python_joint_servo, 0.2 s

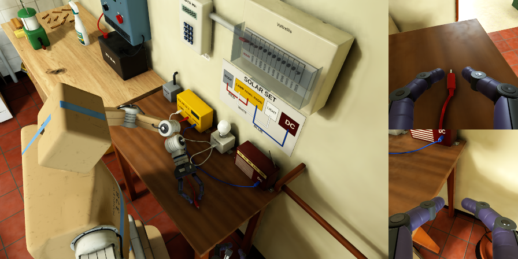R joints -3 51 14 129 -60 -16 161, 419 -291 116, 69 50 -53, 57 -82 -2, 22, tips 0 -20 146, 0 19 146. L joints 49 25 -58 92 -54 0 134, 386 -25 45, 2 -85 -53, -100 -2 0, 22, tips 0 19 146, 0 -19 146. Torso joints 455. Base. Camera 145 -583 1140, 26 61 -75, 92 -39 0
right.servo_j([-0.044, 0.882, 0.245, 2.247, -1.051, -0.278, 2.812])
right.gripper.move(0.022)
right.move_thumb(0.000, -0.020, 0.146)
right.move_index(0.000, 0.019, 0.146)
left.servo_j([0.857, 0.432, -1.017, 1.601, -0.935, -0.005, 2.334])
left.gripper.move(0.022)
left.move_thumb(0.000, 0.019, 0.146)
left.move_index(0.000, -0.019, 0.146)
torso.move(0.455)
base.move(0.000, 0.000, 0.000)

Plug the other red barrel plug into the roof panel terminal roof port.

right.move_thumb(0.000, -0.019, 0.146)
right.move_index(0.000, 0.019, 0.147)
left.servo_j([0.808, 0.436, -1.006, 1.552, -0.881, 0.070, 2.258])
